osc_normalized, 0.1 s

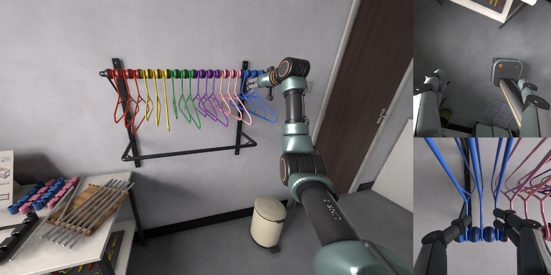R 668 -624 588, 91 -30 -28, 30 95 -2, 39, tips 0 -29 146, 12 27 147, -12 27 147. L 349 399 353, 0 0 -100, 0 -100 0, 126, tips 0 75 145, 12 -74 147, -12 -74 147. Base. Head -30 23. Camera 133 -47 642, 80 -46 -39, -50 -87 0

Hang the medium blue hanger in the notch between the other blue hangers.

[-0.079, 0.116, 0.006, -0.010, -0.036, -0.004, 0.37, 0.000, 0.000, 0.000, 0.000, 0.000, 0.000, 0.000, 0.000, 0.000, 0.000, 0.000, 0.000, 0.000, 0.000, 0.000, -1.00, 0.000, 0.000, 0.000, 0.000, 0.000, 0.000, 0.000, 0.000, 0.000, 0.000, 0.000, 0.000, 0.000, 0.000]
